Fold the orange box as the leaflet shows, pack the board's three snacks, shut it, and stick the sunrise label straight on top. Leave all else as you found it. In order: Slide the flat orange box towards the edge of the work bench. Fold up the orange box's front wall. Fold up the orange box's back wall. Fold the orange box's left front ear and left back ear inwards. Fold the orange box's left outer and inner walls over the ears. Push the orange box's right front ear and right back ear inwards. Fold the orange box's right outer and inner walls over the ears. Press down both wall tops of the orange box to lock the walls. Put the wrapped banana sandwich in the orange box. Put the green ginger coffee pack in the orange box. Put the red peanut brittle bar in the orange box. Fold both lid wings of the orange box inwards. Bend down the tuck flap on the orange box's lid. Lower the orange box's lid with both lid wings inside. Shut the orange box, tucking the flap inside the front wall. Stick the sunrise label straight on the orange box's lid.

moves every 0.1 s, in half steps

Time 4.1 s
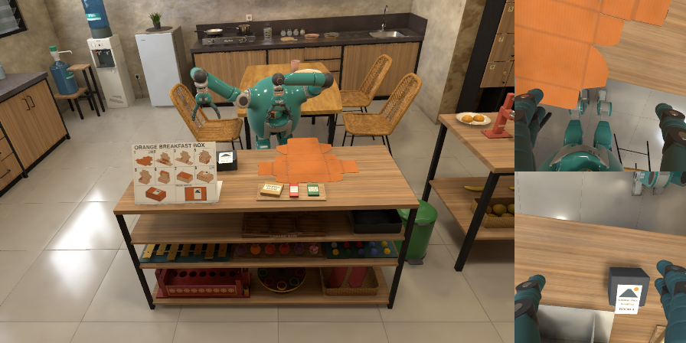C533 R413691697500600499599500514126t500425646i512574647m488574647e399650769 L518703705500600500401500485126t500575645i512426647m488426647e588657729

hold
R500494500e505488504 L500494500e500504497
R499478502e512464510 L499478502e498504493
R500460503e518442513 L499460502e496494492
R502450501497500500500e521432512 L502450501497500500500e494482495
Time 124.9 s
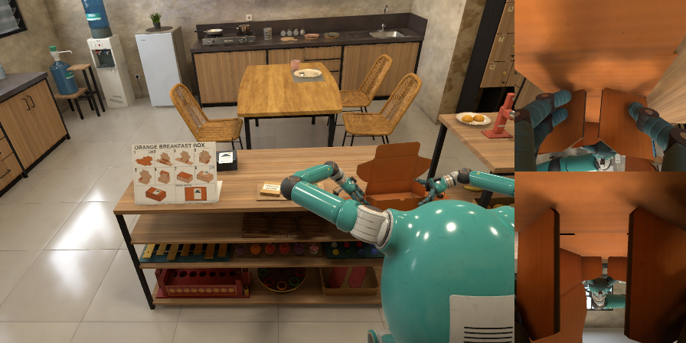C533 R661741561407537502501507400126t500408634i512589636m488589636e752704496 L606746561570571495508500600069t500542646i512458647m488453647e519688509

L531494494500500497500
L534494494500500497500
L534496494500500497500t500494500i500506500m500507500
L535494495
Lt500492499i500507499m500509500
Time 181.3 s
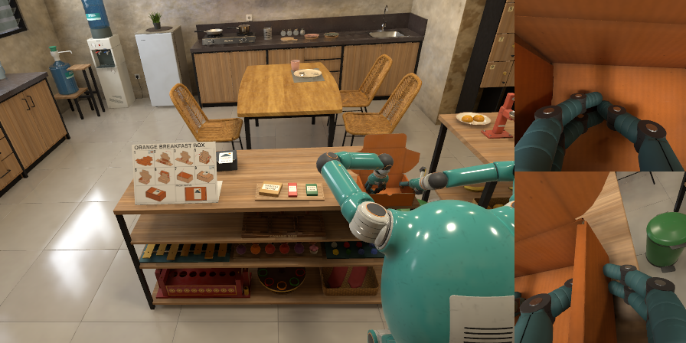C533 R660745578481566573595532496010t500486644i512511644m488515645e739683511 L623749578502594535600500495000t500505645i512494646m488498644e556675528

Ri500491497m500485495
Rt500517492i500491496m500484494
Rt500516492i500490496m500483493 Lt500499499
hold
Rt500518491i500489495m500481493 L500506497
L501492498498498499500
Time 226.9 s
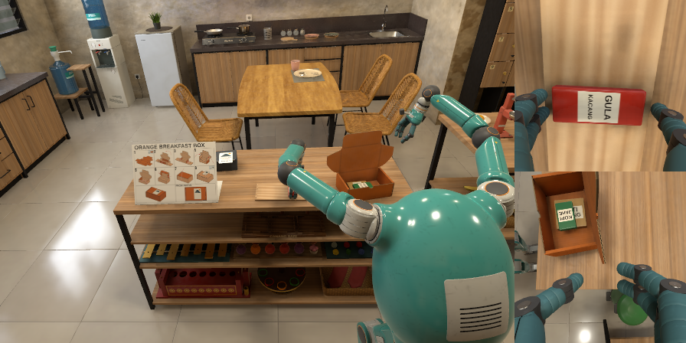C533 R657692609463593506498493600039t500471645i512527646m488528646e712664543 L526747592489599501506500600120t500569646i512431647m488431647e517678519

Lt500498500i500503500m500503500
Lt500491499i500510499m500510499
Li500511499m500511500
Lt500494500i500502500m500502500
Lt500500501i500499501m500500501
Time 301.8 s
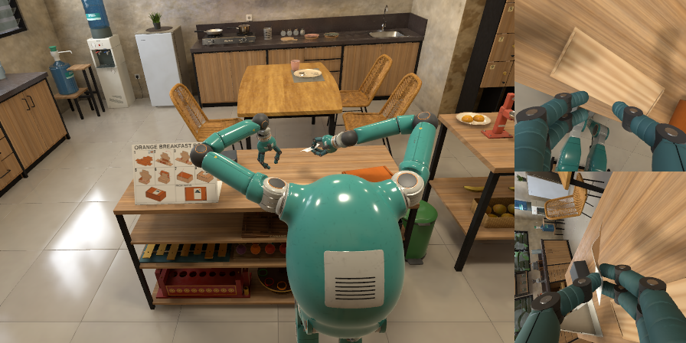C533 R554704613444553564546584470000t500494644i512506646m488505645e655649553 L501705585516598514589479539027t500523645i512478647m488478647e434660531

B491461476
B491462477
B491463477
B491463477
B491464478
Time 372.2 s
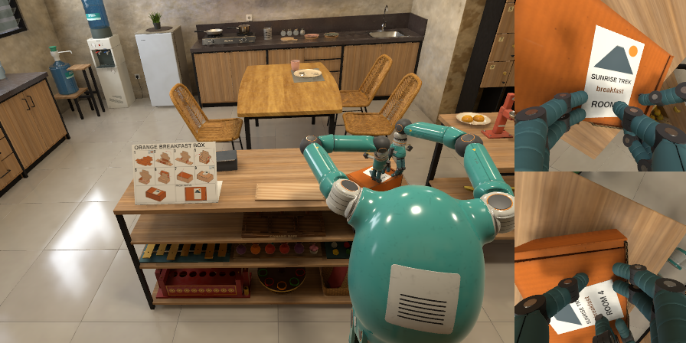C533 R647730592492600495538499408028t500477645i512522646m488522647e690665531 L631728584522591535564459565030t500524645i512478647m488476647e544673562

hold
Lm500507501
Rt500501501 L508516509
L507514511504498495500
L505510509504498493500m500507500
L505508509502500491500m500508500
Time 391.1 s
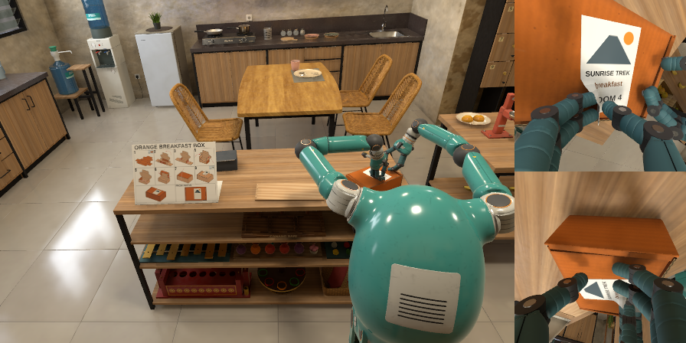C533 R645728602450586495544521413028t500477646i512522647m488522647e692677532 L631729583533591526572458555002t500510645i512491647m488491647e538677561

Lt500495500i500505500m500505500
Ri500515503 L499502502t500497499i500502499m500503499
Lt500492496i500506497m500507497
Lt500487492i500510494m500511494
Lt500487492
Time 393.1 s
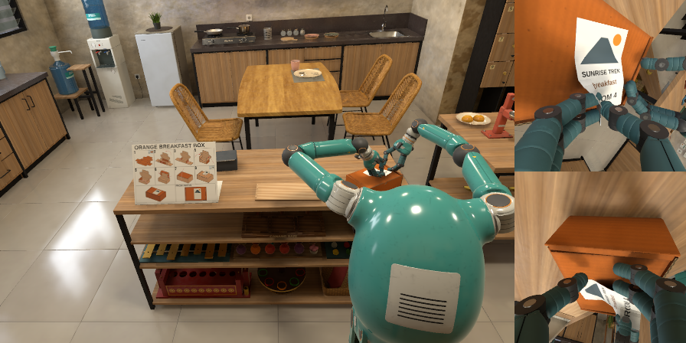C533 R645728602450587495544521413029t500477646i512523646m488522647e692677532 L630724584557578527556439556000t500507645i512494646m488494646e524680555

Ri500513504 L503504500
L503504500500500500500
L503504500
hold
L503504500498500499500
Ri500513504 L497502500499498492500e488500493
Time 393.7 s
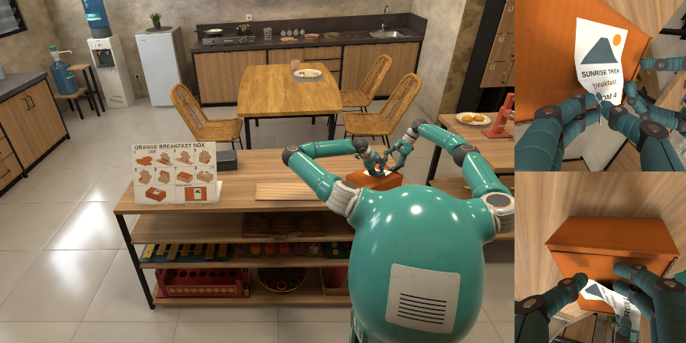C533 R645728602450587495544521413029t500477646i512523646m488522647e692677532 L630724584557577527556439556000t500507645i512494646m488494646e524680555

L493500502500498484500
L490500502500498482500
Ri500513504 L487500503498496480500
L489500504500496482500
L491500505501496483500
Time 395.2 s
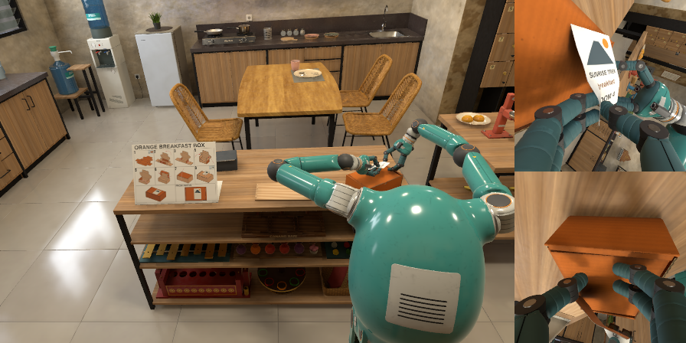C533 R645728602450586495544521413029t500477646i512522647m488522647e692677532 L626718585577544546523413543000t500506645i512494646m488494646e508689543

L503492500516498508500
L502494501516498508500
L502496501512500505500
hold
hold
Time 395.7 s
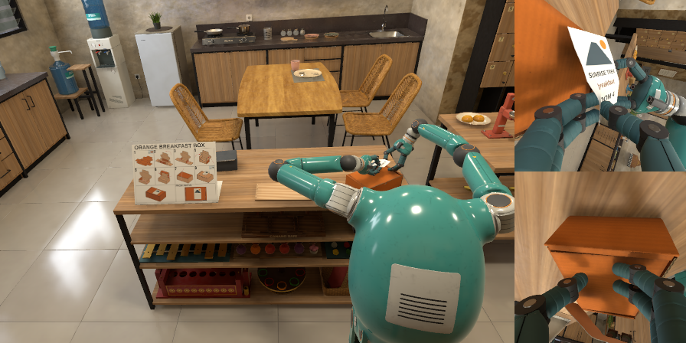C533 R645728602450586495544521413028t500477646i512522647m488522647e692677532 L626716585575542552528410533000t500506645i512494646m488494646e509690544

hold
R496514499 L502504501499502504500
R496510499 L502506501498506509500
R496504499 L502504501498508509500
R496500499i500512503 L502504501498508509500
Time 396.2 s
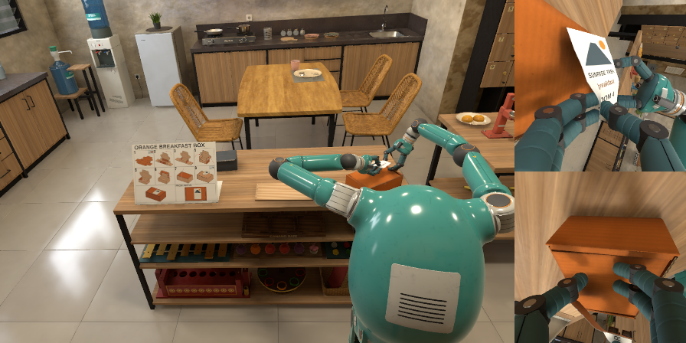C533 R645728603450587495544521413029t500477646i512524648m488522647e691676532 L626717585575546549533411532000t500506645i512494646m488494646e509688545

R499490502504498501500 L502504501498508509500
R501482508507498501500i500508501 L502504501501508508500
R501478514510498500500i500498499 L503504500501506508500
R496480517514496502500i500491497 L503504500498506509500
R493482518517494501500i500490497 L503506500498508509500
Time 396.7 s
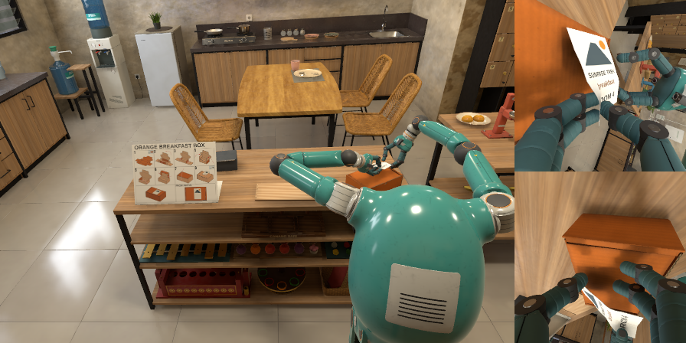C533 R645723605449586501546528416032t500477646i512530649m488522647e692674532 L627718585574552543542415531000t500506645i512494646m488494646e511684546

R490484518519494503500i500492498 L502506501500508510500
R489484519519496503500i500496499 L502504501500508510500
R489486519519496503500 L503504500498508509500
R489486519519494503500 L503504500498506509500
R492486519519494503500 L503504500499506507500
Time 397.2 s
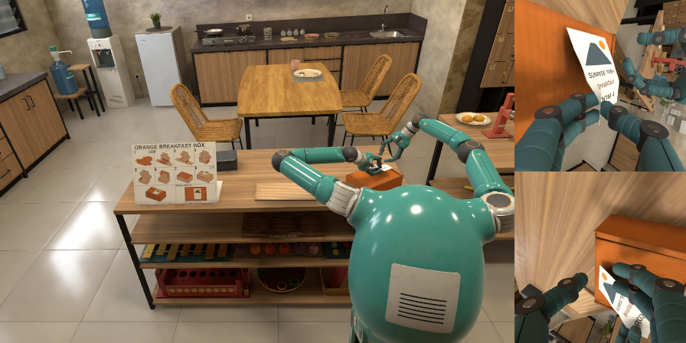C533 R642719611447584513550543425029t500477646i512522647m488522647e694672531 L627720585572559538551419528000t500506645i512494646m488494646e513681548

R495492512512498502500 L501504498499504504500
hold
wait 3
R498500499
hold
hold
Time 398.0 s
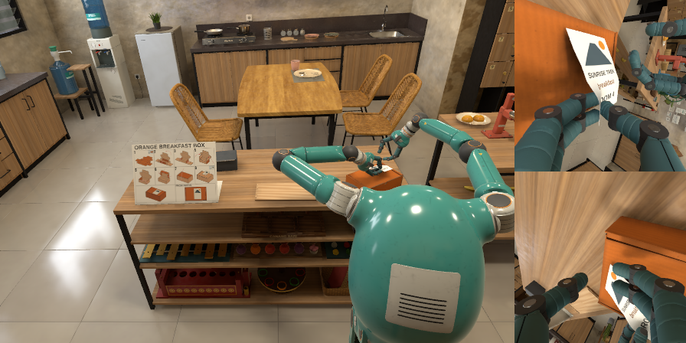C533 R641717612446583517550547428029t500477646i512522647m488522647e695672531 L628720585571560536553420528000t500506645i512494646m488494646e513680548

hold
L500506500
L500510500
L501510498
L503510497500498503500
L503510497
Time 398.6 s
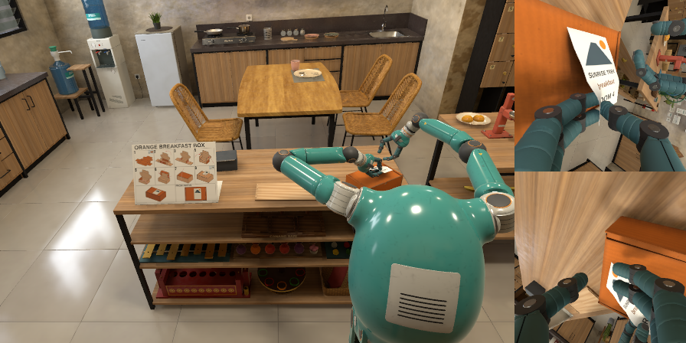C533 R641717612446583517550547428029t500477646i512522647m488522647e695672531 L628722585571561536554421528000t500506645i512494646m488494646e514682549

L503510497499500502500
L501510496497500503500e503496503
L503510497499500504500e506494505
L503508497499500504500
L503510497496500505500
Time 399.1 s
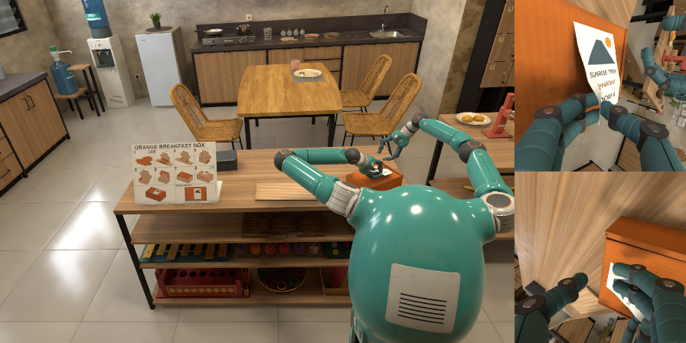C533 R641718612446583517550547427029t500477646i512522647m488522647e695672531 L628725584569563536556423529000t500506645i512494646m488494646e515682550

L503508497496500505500
L503510497498500506500
L504510498498500506500
L503508500498500506500
hold
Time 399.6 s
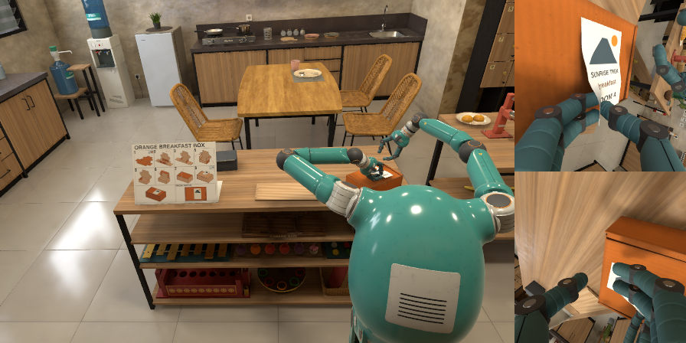C533 R641717612446583517550547428029t500477646i512522647m488522647e695672531 L629727583566567534560426531000t500506645i512494646m488494646e518682551

L500502500499500502500
hold
hold
R485506493 L503502500498500506500
R472510487 L503504500494502511500
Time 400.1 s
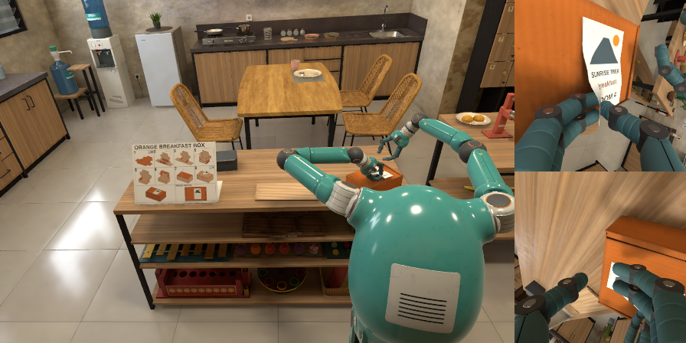C533 R641718612446583517550547427029t500477646i512522647m488522647e696672531 L629728583564569534561427532000t500506645i512494646m488494646e519682552

R467512486 L502506501494502513500
R469510487 L502506501494500513500
R469512487 L504506501491500514500
R471514489 L503504503491500514500
R476516491e496498502 L502504501494500513500
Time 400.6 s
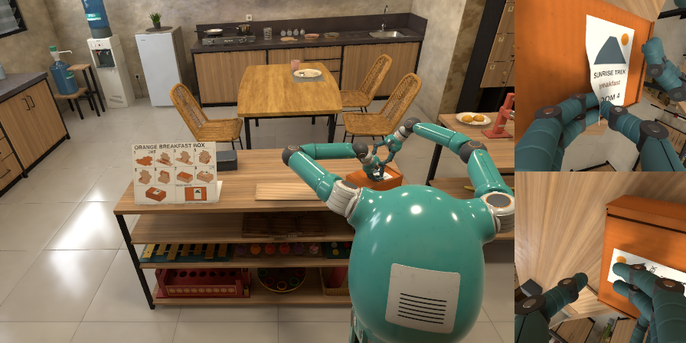C533 R631721608446583517550547428029t500477646i512522647m488522647e696673531 L630729583555579527570439536000t500506645i512494646m488494646e525680555

R481516492 L503504500495500512500
R484516494 L503502500496500507500
R487520494
R493516496
R498512499
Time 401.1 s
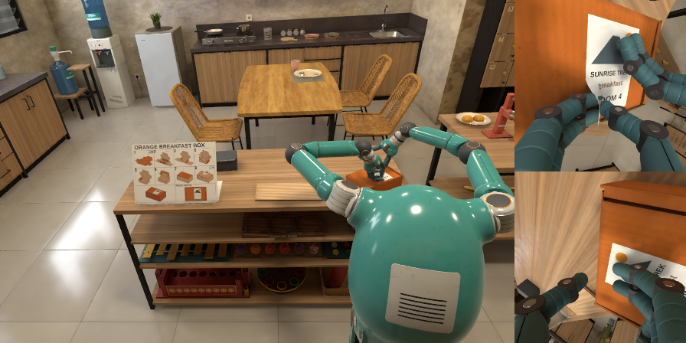C533 R627726606446583517550547428029t500477646i512522647m488522647e695674531 L630730583550583525574444538000t500506645i512494646m488494646e527679557

R500512500
R500510500
R500508500
hold
Ri500503501
hold
Ri500504501 Lt500490495i500508497m500509496
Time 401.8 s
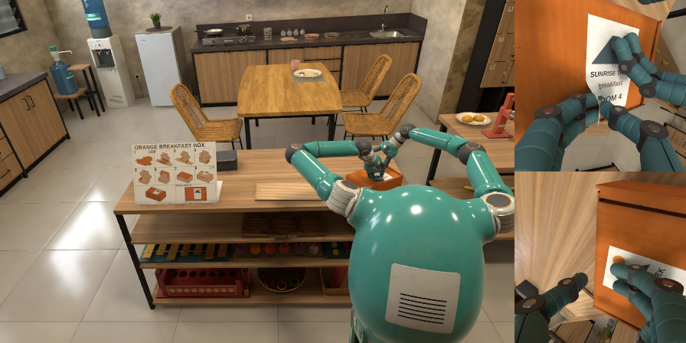C533 R627727606446583517550547428027t500477646i512520646m488522647e696674531 L630730583550583526574444537000t500506645i512494646m488494646e527679557

Lt500497499i500503499m500503499
Ri500505502 L502498501t500501500i500499500m500499500
L503496503t500502500i500498500m500498500
Ri500506502 L506494502t500503500i500497500m500496500
L506494502t500504500i500496500m500495500
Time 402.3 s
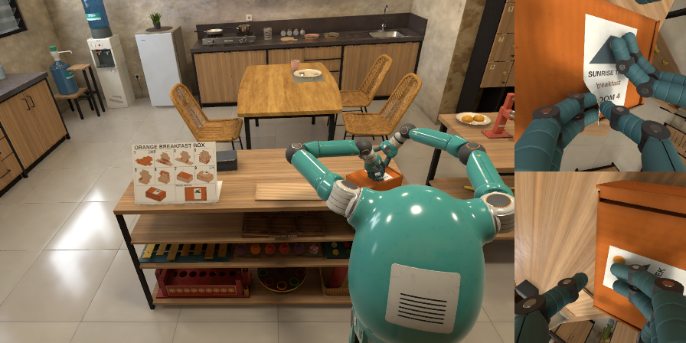C533 R627727606446583517550547428027t500477646i512520646m488522647e696674531 L631729584550583526574444538000t500508645i512492647m488492647e528679557

Ri500507502 L503496503t500511500i500489499m500488499
L502496501i500488499m500488499
Ri500507503 L498496499i500489499m500488499
Ri500508503 L491496495i500492500
L485498493i500499501
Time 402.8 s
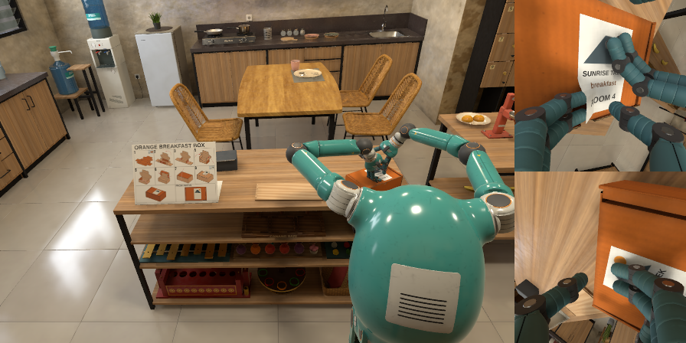C533 R627727606446583517550547428028t500477646i512521646m488522647e696674531 L631728584550583526574444537024t500519645i512478646m488478646e528678557

L482498490i500502501
Ri500508502 L482498490497500503500i500499501m500498500
L488490493496500507500t500502500i500501500m500502500
L495480496494500511500t500505500i500499500m500500501
Ri500508502 L500472500492500516500i500499500
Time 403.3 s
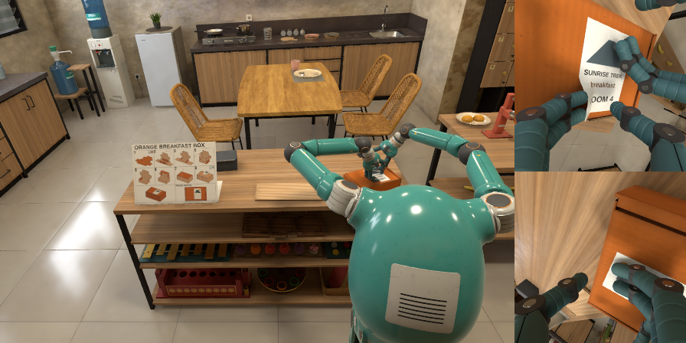C533 R627727606446583517550547428028t500477646i512521646m488522647e696674531 L627726582546585524576448539027t500521645i512478647m488477647e527676556

L503468500490502518500
Ri500509503 L504478498493502512500m500500499
Ri500510503 Lm500501498
hold
hold
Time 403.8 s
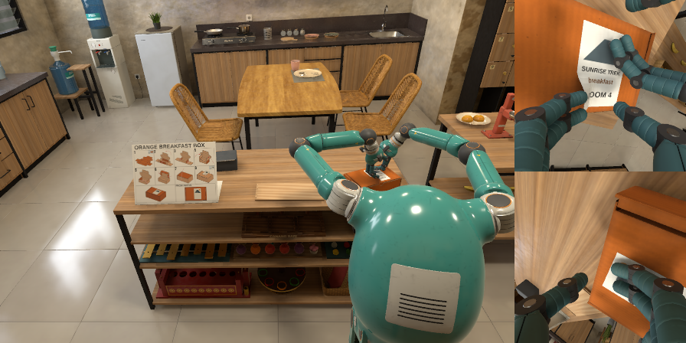C533 R627727606446583517550547428028t500477646i512521646m488522647e695674531 L628722582539590520580456540030t500524645i512477647m488477646e532673558

R502500501i500511503
R503492500 Lm500500501
R505486497498502499500
R509484492496504499500i500508501
R520486485492510501500i500501499
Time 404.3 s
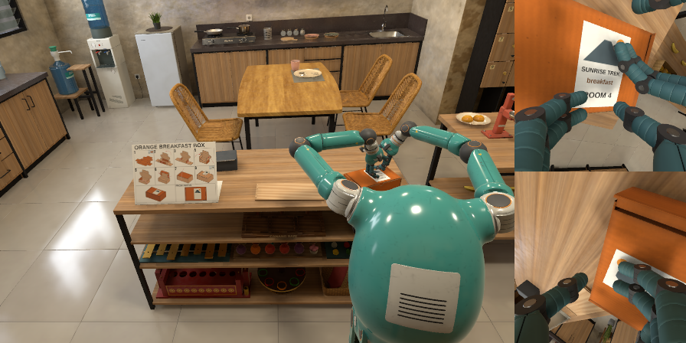C533 R627725606447583517550546427032t500477646i512529649m488522647e696672531 L628722582539590520580456541030t500524645i512477647m488477647e532673558

R531490479489516501500i500494498
R536492475486520501500i500492498 L500500500
R535492474484520500500
R532494474484516500500i500496499
R526498475484510500500
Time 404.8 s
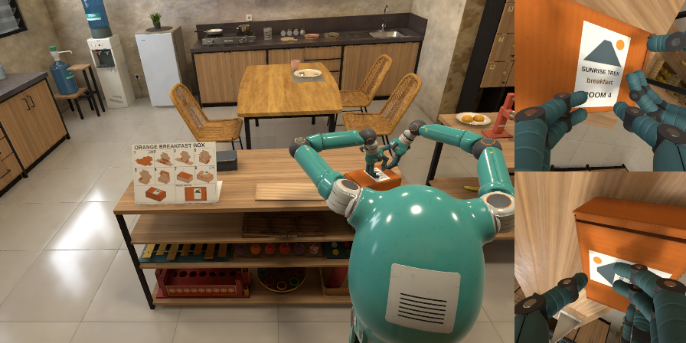C533 R637722599449585514536536414029t500477646i512523647m488522647e706668527 L628722582539590520580456540030t500524645i512477647m488477647e532673558

R522504474483506502500
R518508476482502500500
R515510476483498499500
R511510478486498498500
R509514486492498501500
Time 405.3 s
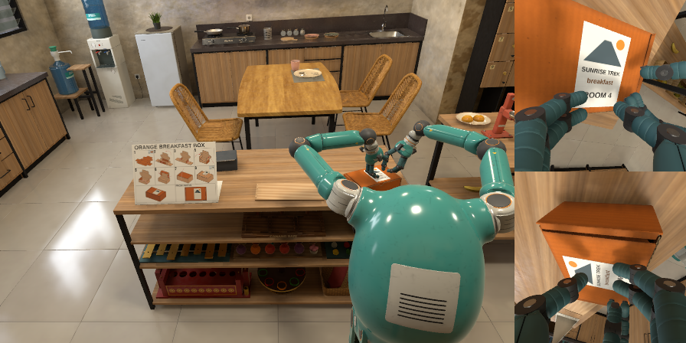C533 R641724593450586503534523409029t500477646i512522647m488522647e709668526 L628722582539590520580456541030t500524645i512477647m488477647e532673558

R504516495
R500514500 L497506500
R499510502 L496512499
R500510500 L496514499
R500510500 L496512499
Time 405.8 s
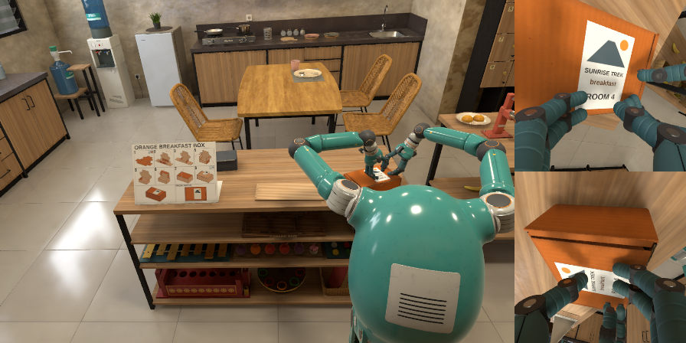C533 R642727591449586501535521409028t500477646i512522646m488522647e709670526 L627724582539590520580456540030t500524645i512477647m488477647e531674558

R500512500 L496514499e494500498
R499512502 L496514499e494500498
R499510502 L497514500e496504499
R500512500 L498514499e496504499
R502514501i500501501
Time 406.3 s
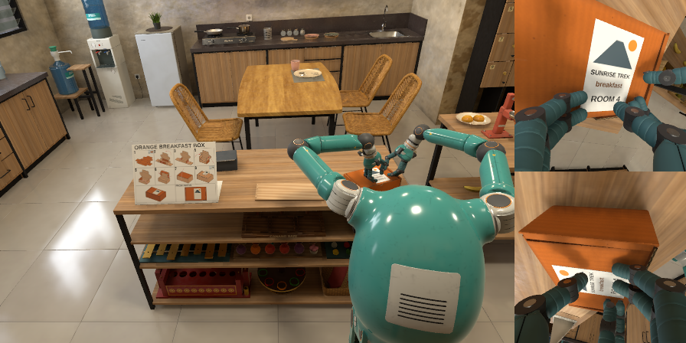C533 R642729591449586501535521409028t500477646i512521645m488522647e709671526 L626728581539590520580456540030t500524645i512477647m488477647e530675558

R500516503 L499502502
Ri500502502
R500516503
Ri500503503
hold
R500516503500500500500i500504504
Ri500505504
hold
Ri500506504
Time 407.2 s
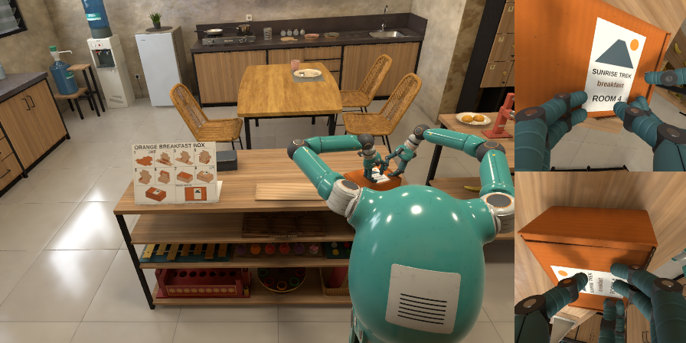C533 R642729591449586500534521408027t500477646i512520646m488522647e709671526 L626728581539590520580456540030t500524645i512477647m488477647e530675558

hold
Ri500507503
Ri500508503
hold
R500512503500502500500i500509503
R500502503500504500500
R506486502i500509503 L500496503
R516470503502502501500 L500488503
